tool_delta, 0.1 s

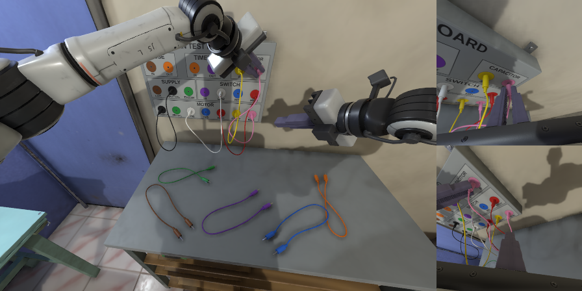R 181 244 397, -42 51 75, 71 70 -8, 0. L 120 135 515, 58 50 64, 71 -70 -8, 10. Base. Head 0 40. Camera 502, 0 64 77, 100 0 0

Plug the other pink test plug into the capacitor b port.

R500500501 L509500508500501500490 B500500500
